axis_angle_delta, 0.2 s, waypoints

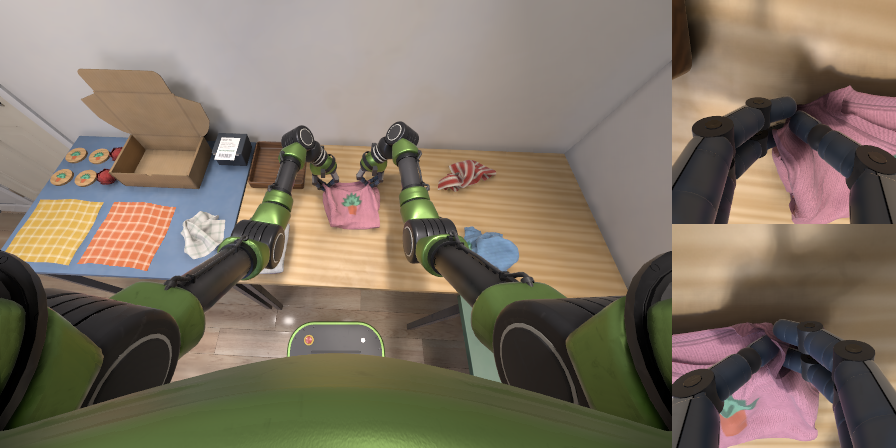R 668 -128 51, 0 0 -100, 1 -100 0, 0, tips 0 -11 144, 12 1 146, -12 2 145. L 656 43 51, 0 0 -100, 0 -100 0, 0, tips 0 12 144, 12 0 145, -12 -1 145. Base. Head 0 63. Camera 99 0 833, 45 0 -89, 0 -100 0

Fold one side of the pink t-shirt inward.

right position: -0.9 0.0 1.9; rotation: -0.35 0.93 -0.13 0.2; thumb: 0.0 2.8 -1.7; index: 0.0 -2.2 -1.3; middle: 0.0 -1.9 -1.2
left position: -0.9 0.1 1.9; rotation: 0.60 0.80 0.03 0.1; thumb: 0.0 -2.7 -1.5; index: 0.0 1.9 -1.2; middle: 0.0 2.0 -1.2
base: 0.0 0.0 0.0
